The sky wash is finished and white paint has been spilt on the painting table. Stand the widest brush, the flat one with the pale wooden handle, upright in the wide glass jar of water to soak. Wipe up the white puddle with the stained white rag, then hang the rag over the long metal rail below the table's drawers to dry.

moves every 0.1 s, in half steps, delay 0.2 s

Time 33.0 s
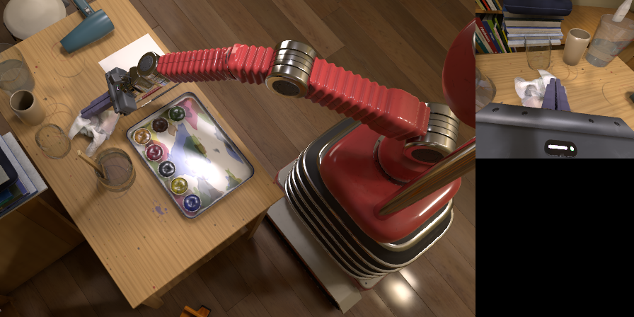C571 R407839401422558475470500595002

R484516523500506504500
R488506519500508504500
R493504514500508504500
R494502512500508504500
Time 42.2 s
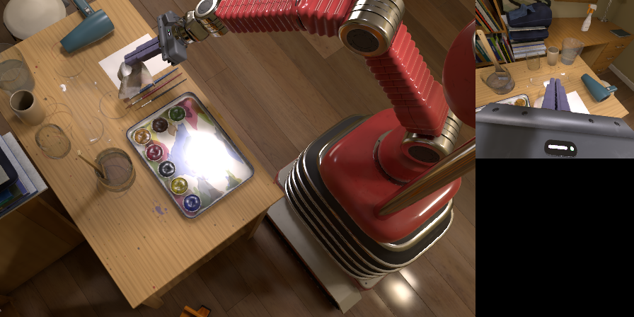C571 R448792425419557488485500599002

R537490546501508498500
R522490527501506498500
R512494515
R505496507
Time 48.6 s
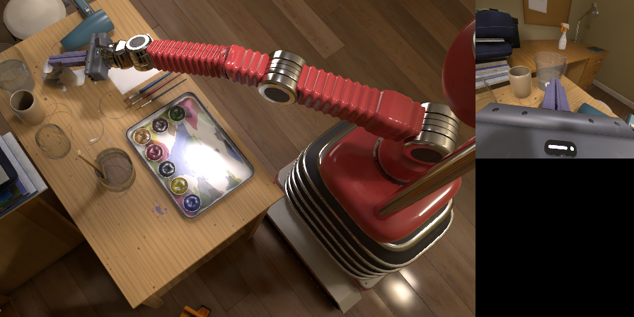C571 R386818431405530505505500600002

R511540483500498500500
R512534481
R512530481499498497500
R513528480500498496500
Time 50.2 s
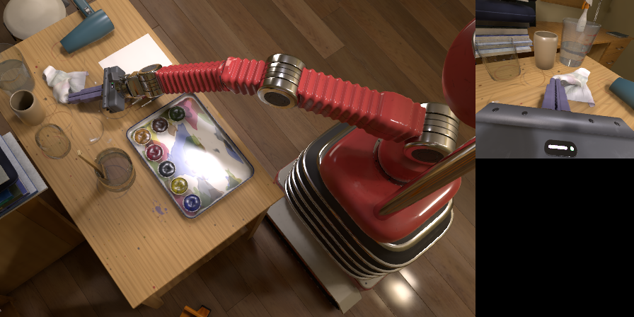C571 R396842412409541495494500600002

R521500468500488491500
R522500466501486489500
R523498464503484490500
R524500465503484490500
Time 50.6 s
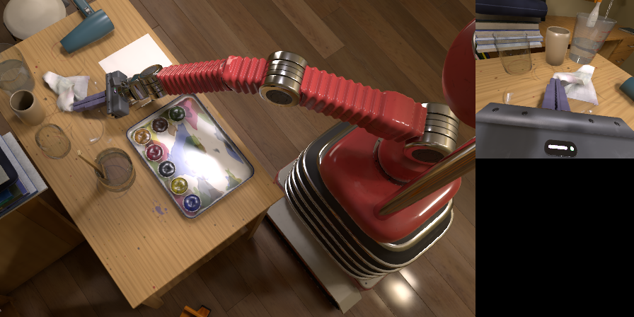C571 R400842406413547488486500599002

R522498466500486491500
R522498466500486491500
R524498467502486492500
R524498467502486492500
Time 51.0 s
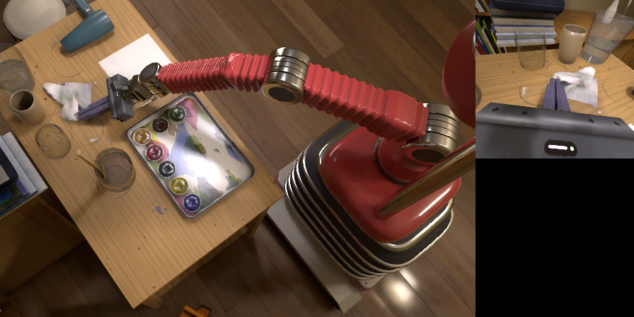C571 R405843399418553479475500597002

R520498470501490494500
R519498472500492496500
R518496473
R518498478501496498500
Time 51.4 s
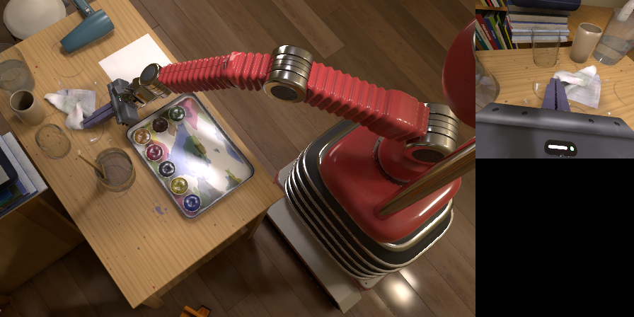C571 R409843392422557474468500595002

R518498478
R518496478500496500500
R518492478
R515484479
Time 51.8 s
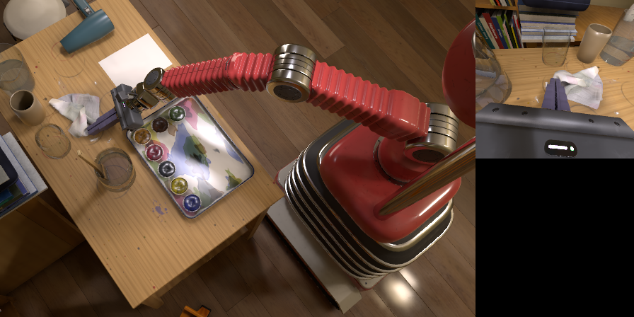C571 R413843387423557472466500594002

R510464485500498500500
R505446494
R503434499
R501434498
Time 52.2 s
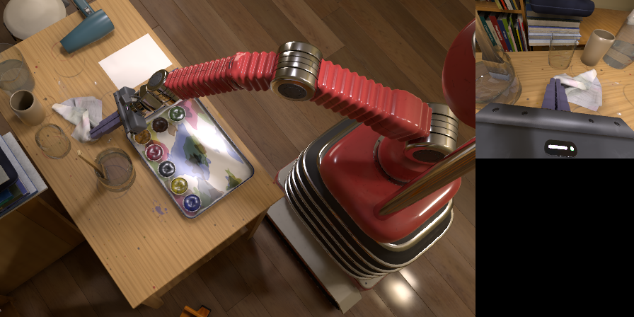C571 R415836384423557471465500594002

R501432498
R501430498
R503418499
R504406502
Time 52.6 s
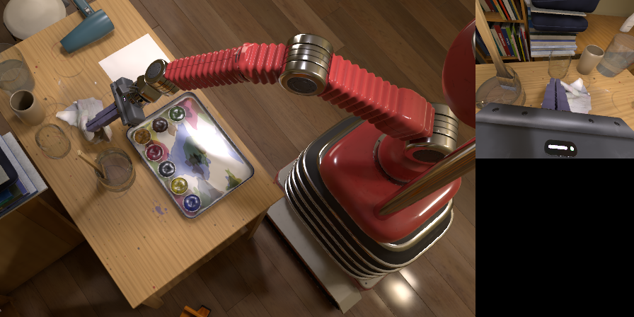C571 R416822384423557471465500594002

R508400511
R515402519498502499500
R536422539498506499500
R558446563500508500500
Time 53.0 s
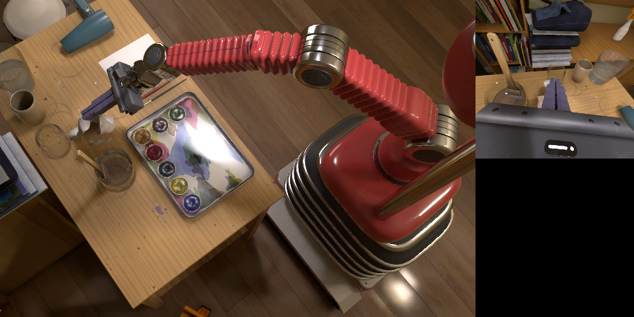C571 R417801386423557472465500594002

R568464578500510500500
R573474578501512498500
R568480573501512498500
R559482564500510500500
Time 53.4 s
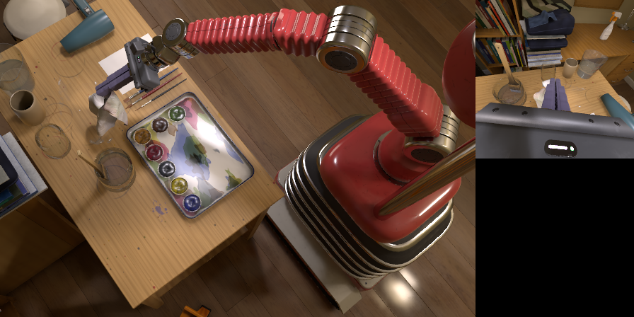C571 R431793401421557478473500596002

R542486546500506500500
R527490527501504498500
R515494514
R507496508500502500500
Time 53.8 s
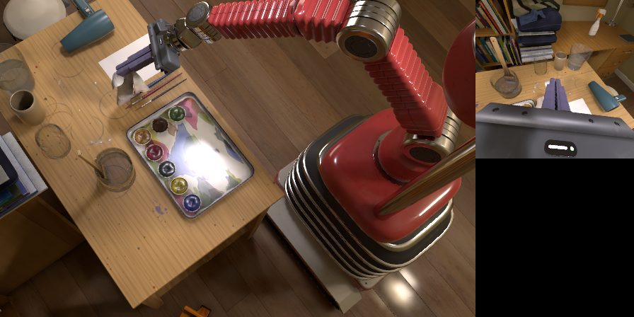C571 R441790412420557482478500598002

R503496504
hold
hold
hold
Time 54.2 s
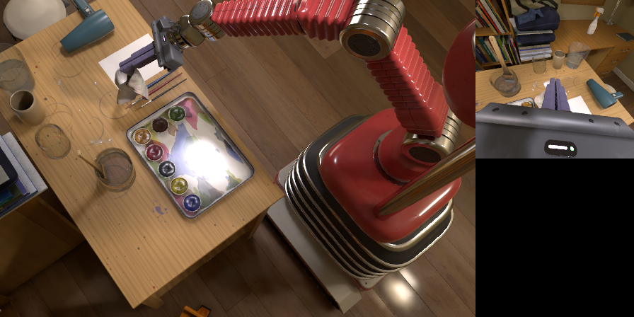C571 R442789413420557483479500598002

hold
hold
hold
hold
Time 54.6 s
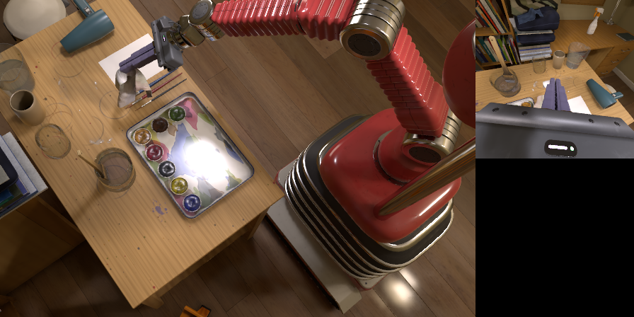C571 R442789413420557483479500598002

hold
hold
hold
hold
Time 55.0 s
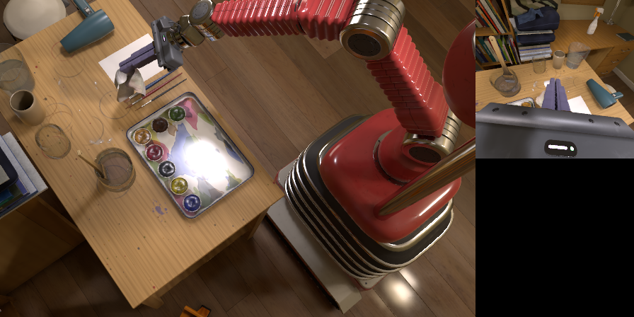C571 R442789413420557483479500598002

hold
hold
hold
hold
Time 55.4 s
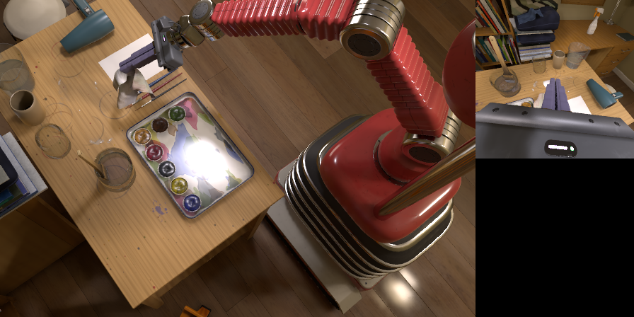C571 R442790413420557483479500598002

hold
hold
hold
hold
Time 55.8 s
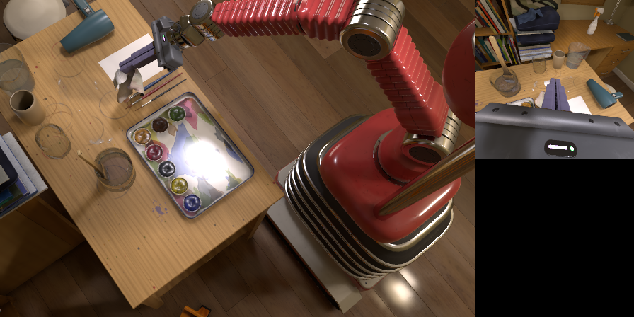C571 R442789413420557483479500598002

hold
R488502480500498500500
R472504459500494500500
R457508435500490500500
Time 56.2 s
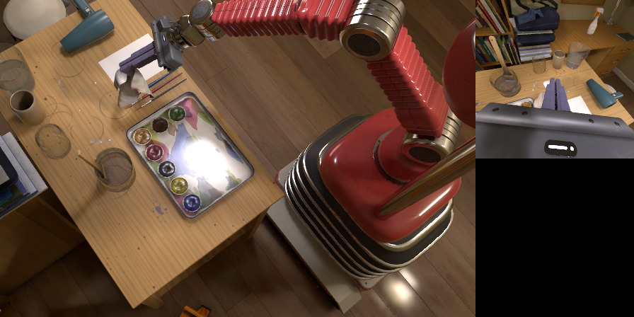C571 R441790412420557482478500598002

R445510418500488500500
R438512410499488502500
R441514409499486502500
R447524415500488500500
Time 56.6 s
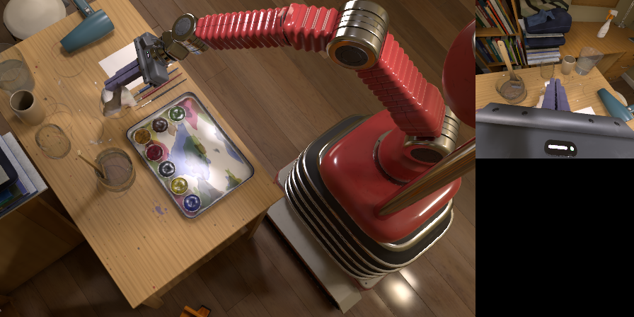C571 R430792395422558476470500596002

R457538426500490500500
R473554443499492502500
R488566462499494502500
R497566480
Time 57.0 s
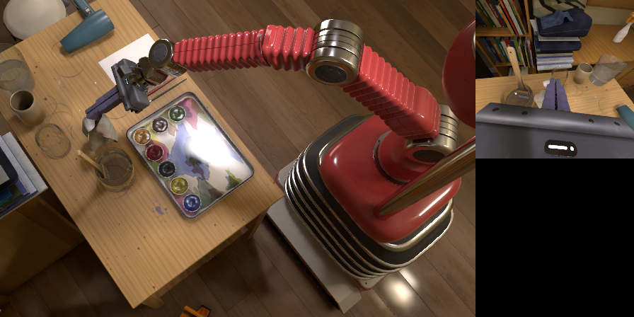C571 R420801379424558470463500593002

R499560493
R500556500
R498554504
R495546506
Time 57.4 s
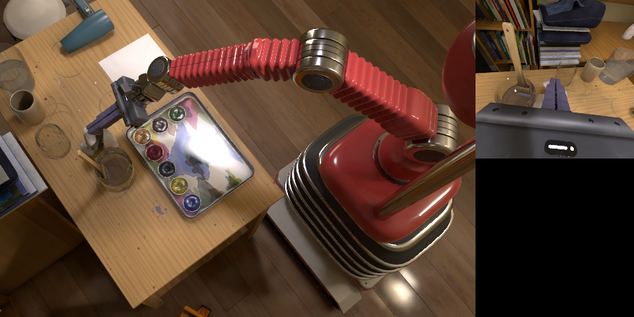C571 R420815377424557469462500592002

R493540510
R490534515502502501500
R489528517
R489524517500502500500
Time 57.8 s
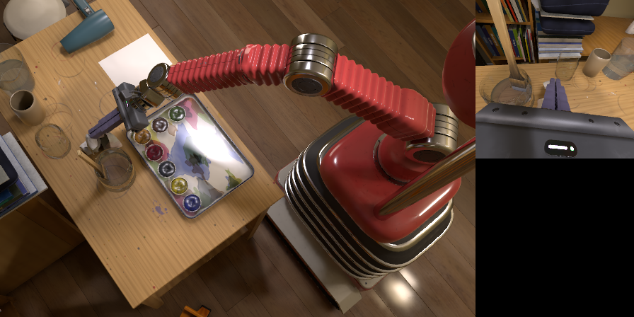C571 R418825379424557469462500593002

R489522517500502500500
R489524517500502500500
R488522519
R488522519500502500500
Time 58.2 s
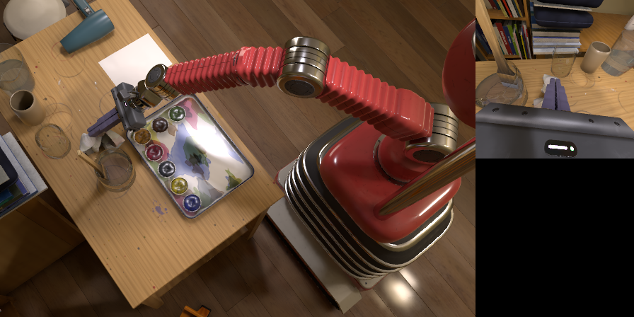C571 R415831383424558470464500593002

R488518519500504500500
R488516519
R488514519
R488514519500502500500
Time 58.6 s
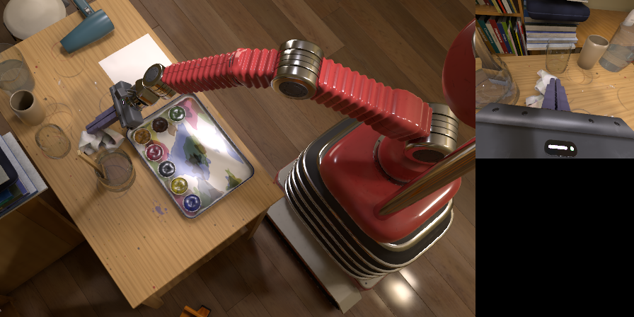C571 R413835387423558472465500594002

R488512519
R488512519500502500500
R487510520499504502500
R487510520
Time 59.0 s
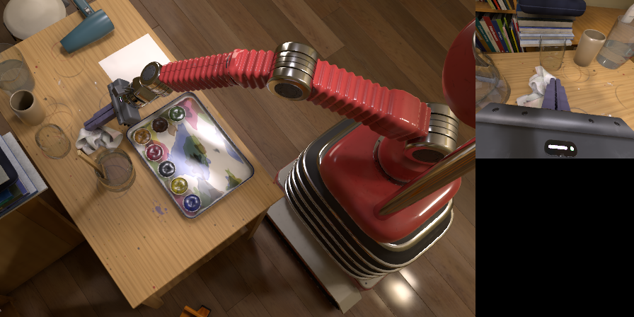C571 R410839391423558472467501594002

R488510519502502501500
R488510519502502501500
R486510518500504500500
R488506519499504502500
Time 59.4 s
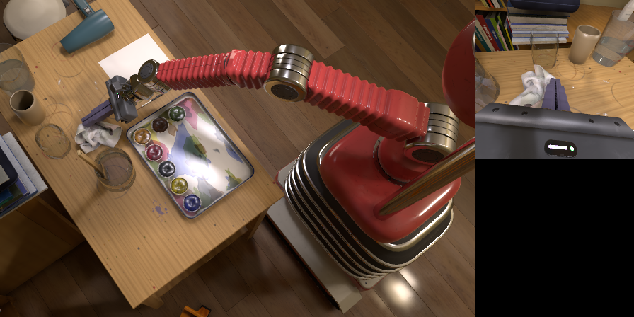C571 R407842396422557474469500595002

R488502519500506504500
R488498519500506504500
R489498517500506504500
R491498518498508504500
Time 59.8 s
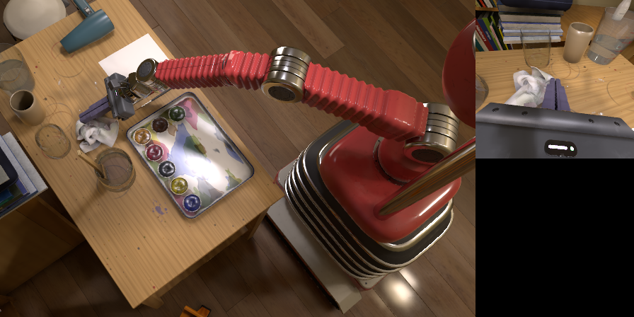C571 R405843399420556477472500596002

R489498517498508504500
R488496519500506504500
R489496517500506504500
R489498517500508504500
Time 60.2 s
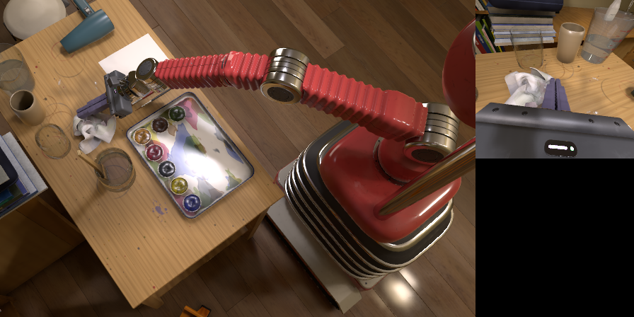C571 R402843403418553480477500597002

R489498517500508504500
R488494519500508504500
R490490520500506504500
R494474512499504502500
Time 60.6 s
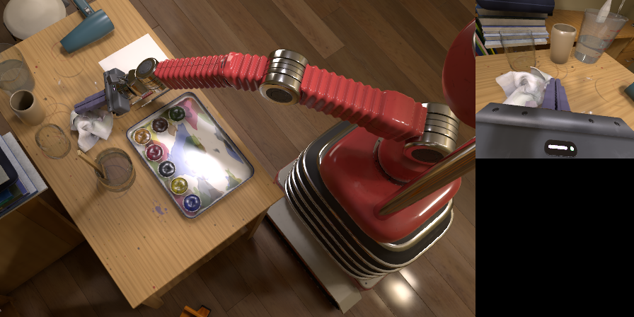C571 R400843407415550485482500598002

R497458505
R497448501501500498500
R499450502501498498500
R499448502
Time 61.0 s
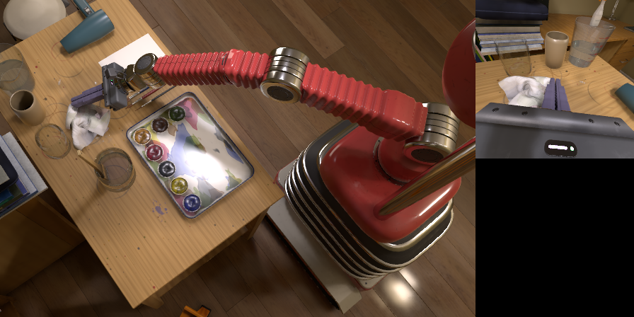C571 R399835409414550486484500599002

R502448501499498497500
R500446500
R501442503501498498500
R503426504501498498500
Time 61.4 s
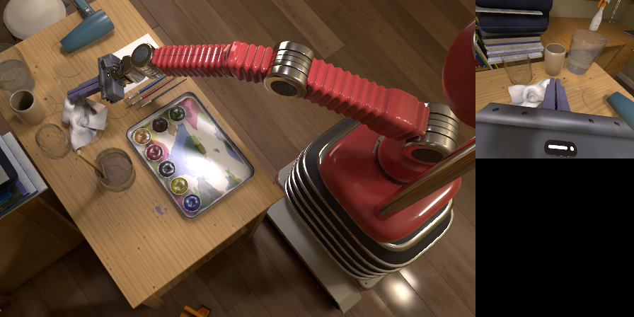C571 R399825410415551485482500598002

R505412503501498498500
R509404505502498496500
R520406510500498496500
R545422521
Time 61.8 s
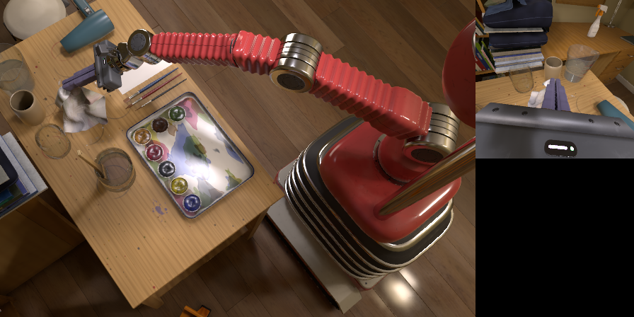C571 R400807411416552484481500598002

R573446533499502497500
R590464539500504496500
R598476541503504495500
R602482543502504496500
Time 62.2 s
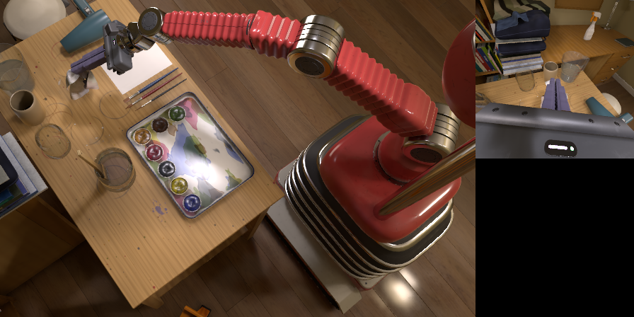C571 R414795417417554485482500598002

R600482542500504496500
R591484537500504496500
R576488532500504496500
R553492523
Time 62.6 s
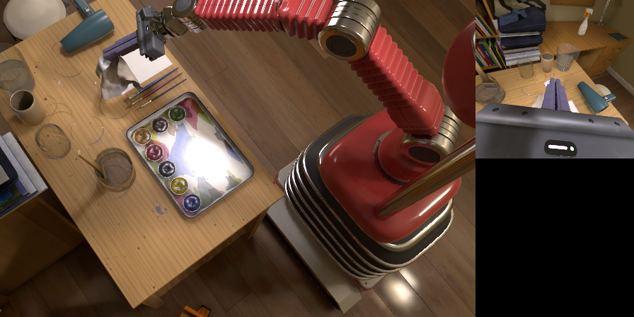C571 R435791426418556488485500599002

R533494515
R518496509501502498500
R510496503
hold
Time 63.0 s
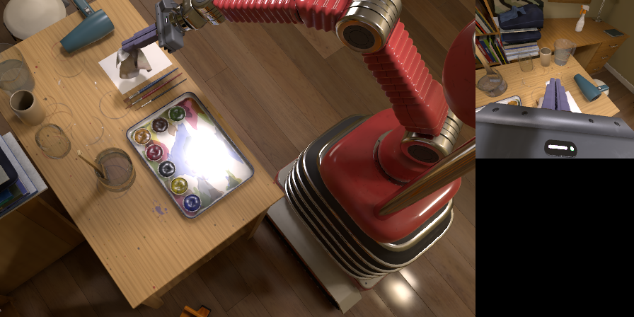C571 R443790430419557489487500599002

hold
R500498500
hold
hold
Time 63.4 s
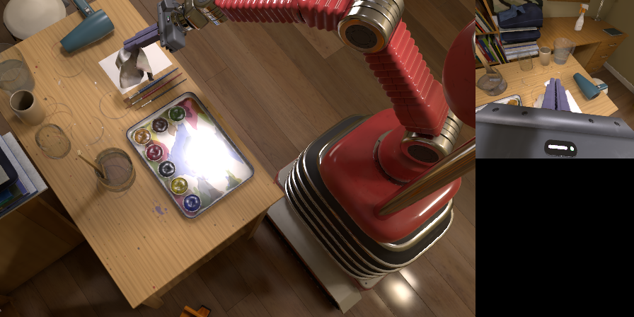C571 R443790430419557489487500599002

hold
hold
hold
hold
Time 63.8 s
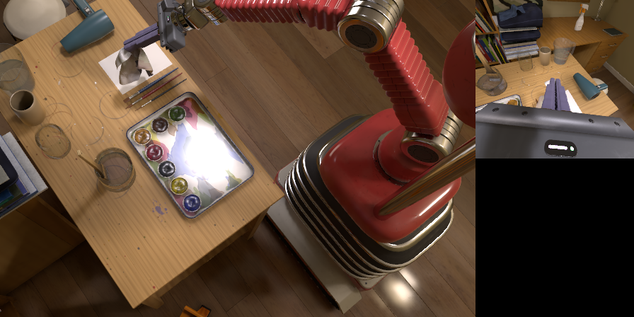C571 R443790430419557489487500599002

hold
hold
hold
hold
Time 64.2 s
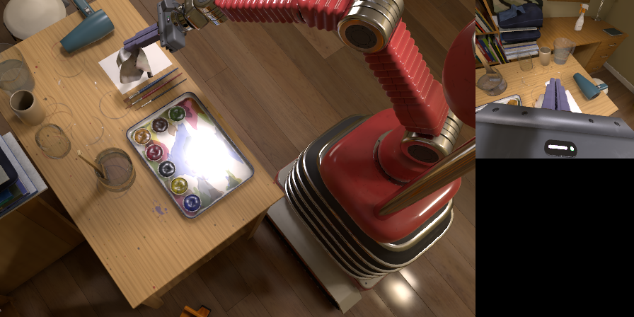C571 R443790430419557489487500599002

hold
hold
hold
hold
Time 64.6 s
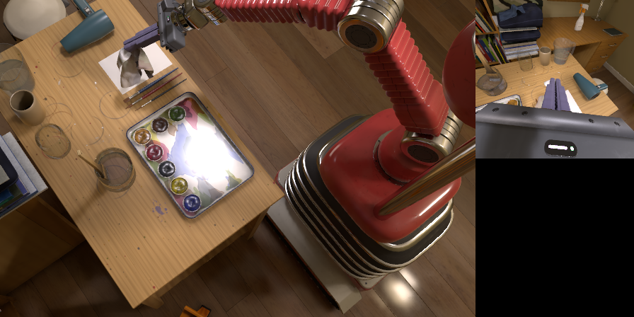C571 R443790430419557489487500599002

hold
hold
hold
hold
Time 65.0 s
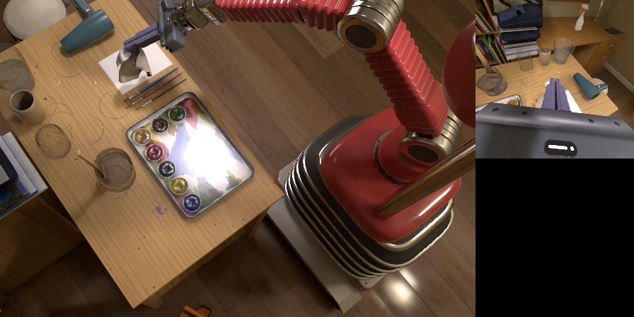C571 R443790430419557489487500599002

hold
hold
hold
hold
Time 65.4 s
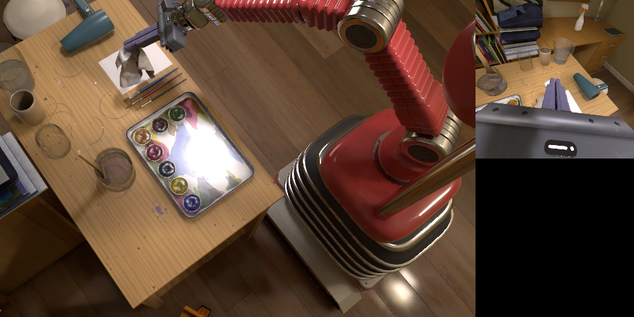C571 R443790430419557489487500599002

hold
R509486500493506505500
R520476501486516511500
R532468507479524514500
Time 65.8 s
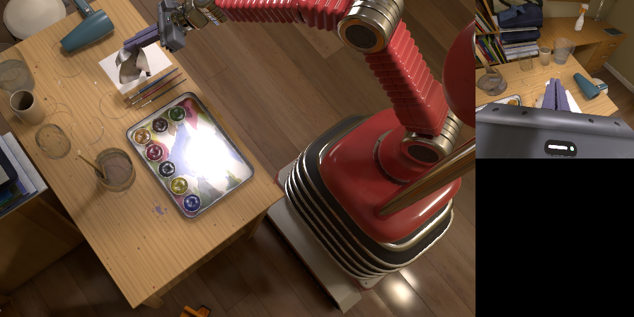C571 R444789430418556490489502599002

R544464516476532517500
R556468526477536515500
R565476535478540513500
R575486543479542510500
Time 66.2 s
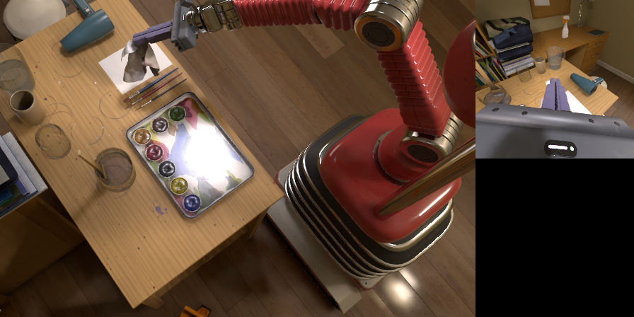C571 R453782433411545500509518598002

R588496547480546508500
R596510545482546504500
R599522539481542502500
R598534532480538499500
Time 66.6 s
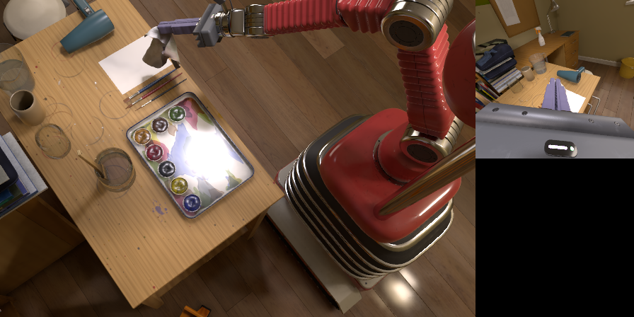C571 R472782442412541523538534586002

R596542527480536499500
R593552520482532500500
R586560517483530503500
R580570511481526506500
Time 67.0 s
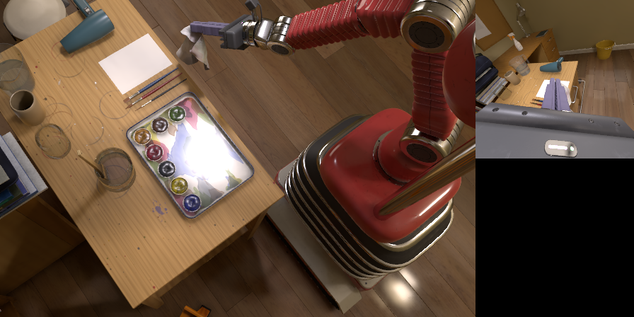C571 R493791448420545538558545568002

R571576507480522508500
R551584497479516514500
R530592486478508520500
R514594482478504525500
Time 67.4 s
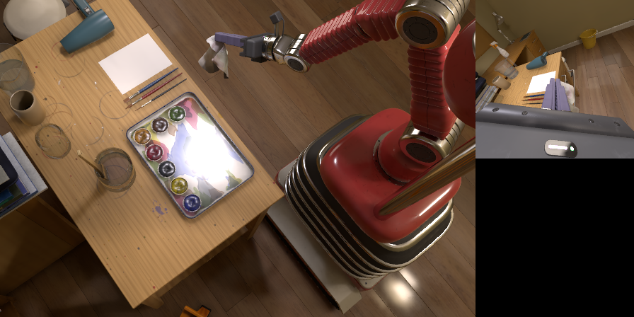C571 R507808449423546544564558550002

R505592482480500526500
R494592477483500525500
R481590472484500523500
R469580468486500518500
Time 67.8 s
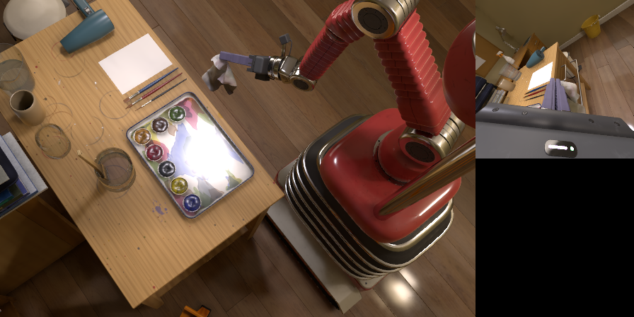C571 R509829445416538539552576539002

R464566468491500513500
R471546474494500508500
R480528483495500504500
R487514491498500504500
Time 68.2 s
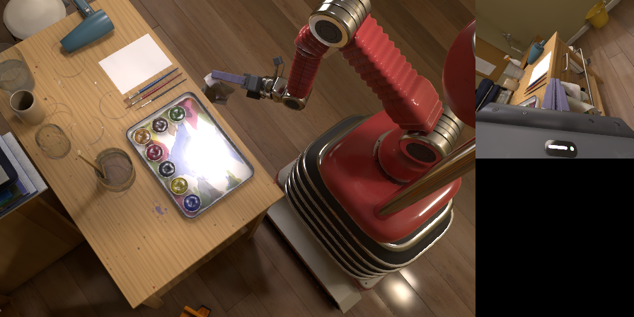C571 R502844439412531537544584533002

R494506495499498502500
hold
hold
hold
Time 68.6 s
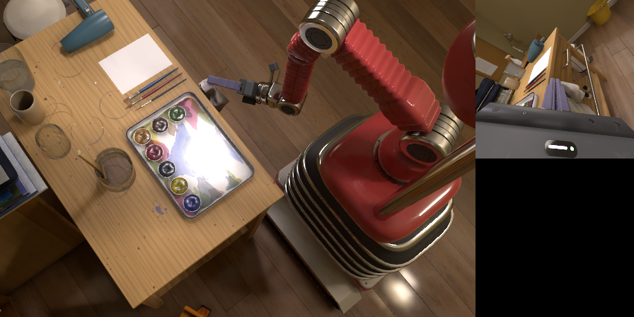C571 R500846437412531536542585532002

hold
hold
hold
hold
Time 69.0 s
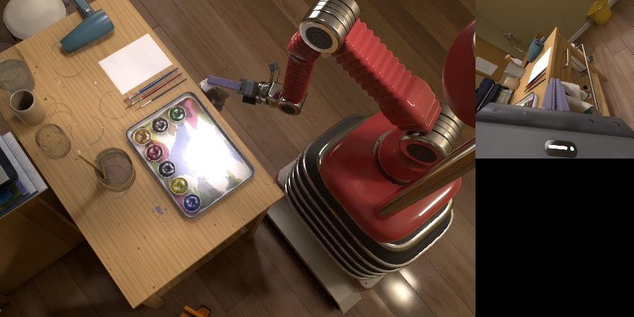C571 R500846437412531536542585532002

R498498499499500502500
hold
hold
hold
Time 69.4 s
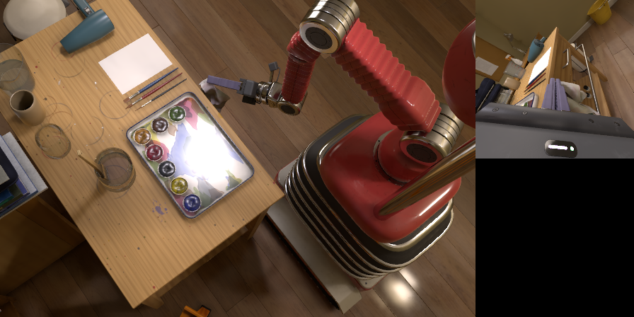C571 R500846437412530536542585532002

hold
hold
hold
hold
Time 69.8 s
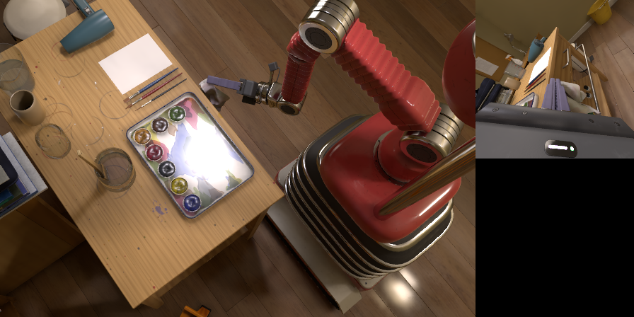C571 R500846437412530536542585532002

hold
hold
hold
hold
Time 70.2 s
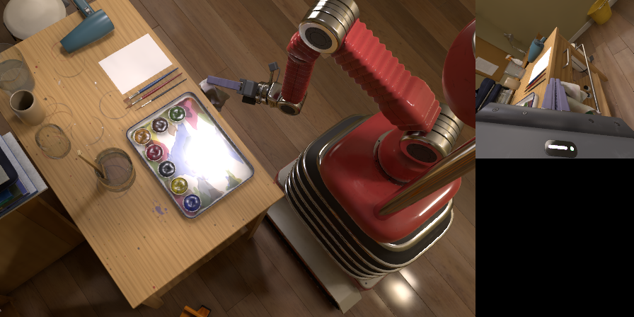C571 R500846437412530536542585532002

hold
hold
hold
hold
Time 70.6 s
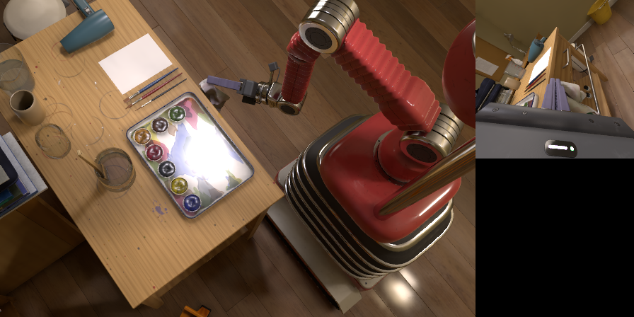C571 R500846437412530536542585532002

hold
hold
R491508495
R481520493
